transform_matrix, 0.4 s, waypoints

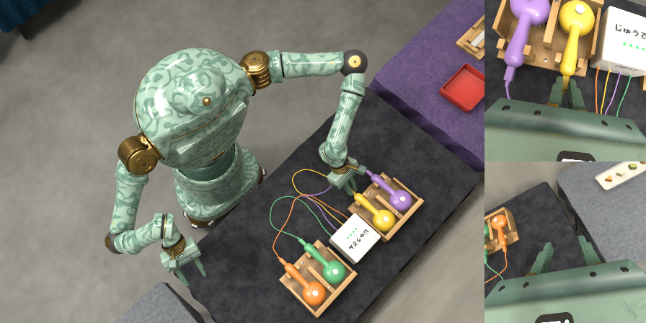R 494 -328 195, 68 -11 -72, -17 -99 -1, 50. L 582 289 52, 58 6 -81, 10 -99 0, 12. Base. Camera 731 -228 1518, -31 18 -93, 62 78 -6
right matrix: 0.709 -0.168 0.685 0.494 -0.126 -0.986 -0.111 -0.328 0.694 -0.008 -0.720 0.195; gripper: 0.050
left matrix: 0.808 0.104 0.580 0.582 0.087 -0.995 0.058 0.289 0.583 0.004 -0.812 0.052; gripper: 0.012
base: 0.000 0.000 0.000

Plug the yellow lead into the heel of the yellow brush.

right matrix: 0.711 -0.168 0.683 0.496 -0.126 -0.986 -0.111 -0.328 0.692 -0.007 -0.722 0.194
left matrix: 0.792 0.104 0.602 0.578 0.086 -0.995 0.059 0.288 0.605 0.005 -0.796 0.052; gripper: 0.000
base: 0.001 0.000 -0.002
